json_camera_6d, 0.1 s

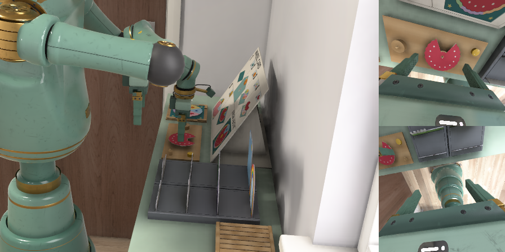R -137 -40 1464, -6 90 43, 0 43 -90, 110. L -24 12 1750, -6 90 44, -6 43 -90, 110. Base. Camera 817, 5 -90 -43
{"right": {"position": [-0.137, -0.040, 1.464], "rotation": [0.998, 0.049, 0.025, 0.001, 0.427, -0.904], "gripper": 0.110}, "left": {"position": [-0.024, 0.012, 1.750], "rotation": [0.996, 0.082, -0.022, -0.056, 0.433, -0.900], "gripper": 0.110}, "base": [0.000, 0.000, 0.000]}

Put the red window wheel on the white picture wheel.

{"right": {"position": [-0.137, -0.040, 1.464], "rotation": [0.998, 0.049, 0.025, 0.001, 0.428, -0.904], "gripper": 0.110}, "left": {"position": [-0.022, 0.018, 1.753], "rotation": [0.996, 0.082, -0.023, -0.056, 0.432, -0.900], "gripper": 0.107}, "base": [0.000, 0.000, 0.000]}
